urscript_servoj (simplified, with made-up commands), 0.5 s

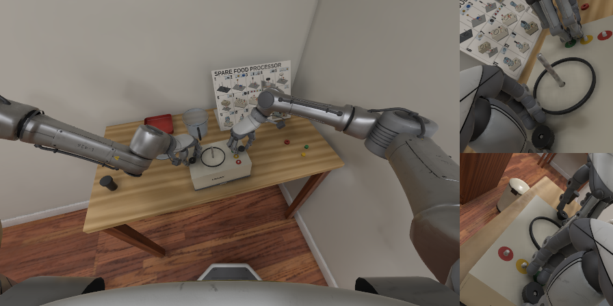R joints 63 40 -66 93 103 -63 -55, 599 -47 122, 0 2 -100, -34 94 2, 33, tips 14 25 134, 26 76 135, 7 73 134, -11 44 71. L joints 80 63 -118 125 8 -38 95, 545 151 122, 2 -1 -100, -84 54 -2, 34, tips 14 -26 134, 25 -75 135, 7 -76 135, -11 -44 71. Torso joints 834. Base. Head 0 52. Camera 132 0 686, 62 0 -79, 0 -100 0
right: servoj([1.0986, 0.7029, -1.1535, 1.6254, 1.8043, -1.0954, -0.9635])
right: rq_move(174)
right: set_thumb([0.014, 0.025, 0.134])
right: set_index([0.026, 0.076, 0.135])
right: set_middle([0.007, 0.073, 0.134])
right: set_ring([-0.011, 0.044, 0.071])
left: servoj([1.3933, 1.0940, -2.0610, 2.1823, 0.1477, -0.6701, 1.6623])
left: rq_move(173)
left: set_thumb([0.014, -0.026, 0.134])
left: set_index([0.025, -0.075, 0.135])
left: set_middle([0.007, -0.076, 0.135])
left: set_ring([-0.011, -0.044, 0.071])
set_torso([0.834])
set_base([0.000, 0.000, 0.0000])
set_head([0.0007, 0.9011])

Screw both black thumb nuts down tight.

right: servoj([1.1006, 0.6955, -1.1544, 1.6108, 1.8063, -1.1019, -0.9718])
right: rq_move(183)
right: set_thumb([0.015, 0.029, 0.134])
right: set_index([0.026, 0.072, 0.135])
right: set_middle([0.007, 0.072, 0.135])
left: servoj([1.3917, 1.0908, -2.0596, 2.1854, 0.1476, -0.6767, 1.6644])
left: rq_move(190)
left: set_thumb([0.015, -0.031, 0.134])
left: set_index([0.025, -0.070, 0.135])
left: set_middle([0.007, -0.071, 0.135])
